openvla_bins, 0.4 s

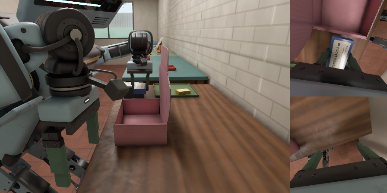R -117 106 349, 1 95 32, -14 32 -94, 110. L -23 -39 889, 1 95 33, -100 0 2, 54. Base. Camera 358, -1 -95 -32

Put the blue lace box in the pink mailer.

128 128 128 128 128 128 255 120 151 58 128 128 128 118 128 128 128
